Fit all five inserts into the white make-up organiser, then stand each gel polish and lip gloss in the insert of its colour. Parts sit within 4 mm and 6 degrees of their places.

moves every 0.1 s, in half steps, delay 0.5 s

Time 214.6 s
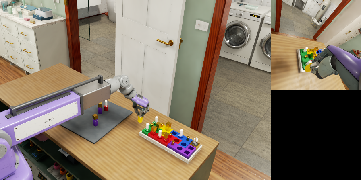C531 R526710531500600500600500509007t516537622i524560622m506559623r492528565l483531557e481659507

R547496491499506498500
R524498493499504498500
R509498496
hold
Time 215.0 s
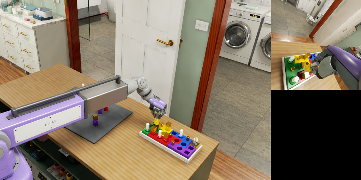C531 R547710528500600500600500501007t516537622i524560622m506559623r492528565l483531557e500659508

hold
hold
hold
hold
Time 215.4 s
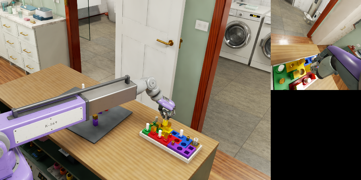C531 R554710527500600499600500497007t516537622i524560622m506559623r492528565l483531557e507659508

R496496498t499514495r500501498
hold
hold
R499498498
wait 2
R499510498
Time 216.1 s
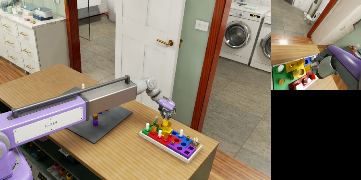C531 R553710527500600499600500498007t515536622i524559622m506559623r492529564l483531557e506659508

R498526497
R498546497
R499558498
R499558498
R499546498
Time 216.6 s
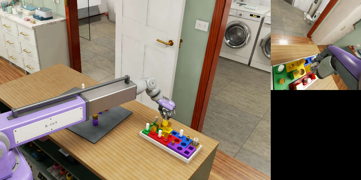C531 R553710527500600499600500498007t515536622i524559622m506558623r492529564l483531557e506660508

R499538498
R499532498
R498526497
R499520498
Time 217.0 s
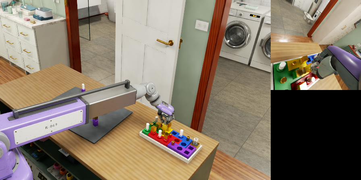C531 R553721528500600499600500498007t515536622i524559622m506558623r492529564l483531557e506669509

R501510497
hold
hold
hold
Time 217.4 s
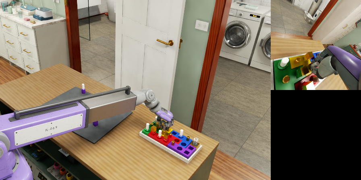C531 R553729528500600499600500498007t515536622i524559622m506558623r492529564l483531557e506676509

hold
Rt500511496i499497499m500493497
Rt500504499i500499500m500498499r500500499
Rt500499500i500501500m500501500r500499500l499500500
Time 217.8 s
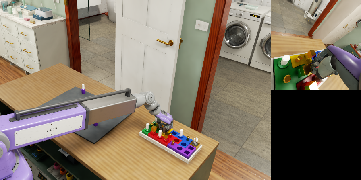C531 R553731528500600499600500498007t515536622i524559622m506558623r492529564l483531557e506677509

Rr499500500l500500499
Rt500499500i500501500m500501500r500501500l501500500
Ri500501500l501500500
Rt500497500i500503501m500503500
Rt500493499i500507500m500507499r500500503l500500502
R499498498i500507500r499500506l500500508
Ri500503500m500504500r499500505l500500506
Rt500499500l500501508
Rr500501503
R499496498r500501503l499501504
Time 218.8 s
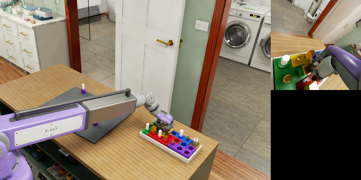C531 R553732527500600499600500498015t515532623i524562623m506562623r492530565l483531556e506677509

R499484498r500501503l500501502
R498468497r500501503l500501502
R496454498l500501502
R493448500499498498500r500500502l500500504
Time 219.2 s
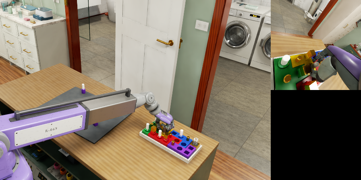C531 R553732528500600499600500498025t515527622i524567623m506567623r492530572l482531564e506677509

R470458506500494500500
R444474513500490500500l500500501
R418488521500486500500l501500501
R403496524500482500500
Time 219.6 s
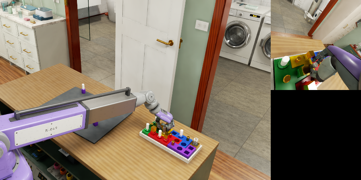C531 R553728527500600499600500498025t515528622i524567623m506568623r492531576l482532567e506673509

R395498527501482502500
R394498525501482502500
R396498524500482500500
R396498524500482500500
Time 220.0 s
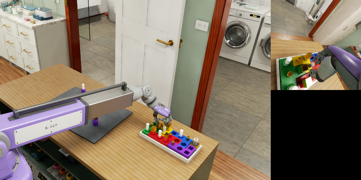C531 R545721530501600499600499503025t515528622i524567623m506568623r492531578l482532570e496668509

R396498524501480502500
R396498524501480502500
R393498523501482502500
R393498520501482502500
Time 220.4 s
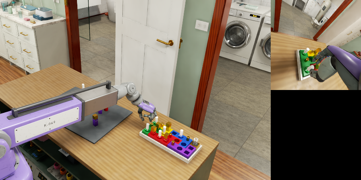C531 R523720535501600499599499516025t515528622i524567623m506567623r492531578l482532570e477668509

R395498519501482502500
R395498519501482502500
R392498519501482502500
R396498517499482503500
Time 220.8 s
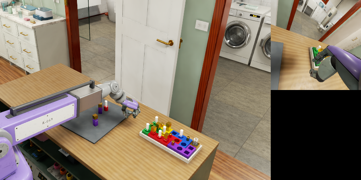C531 R502720541501600499596499529025t515528622i524567623m506567623r492531578l482532570e458668509

R396500517499482503500
R393500516501482502500
R395498515501482502500
R395498515501482502500
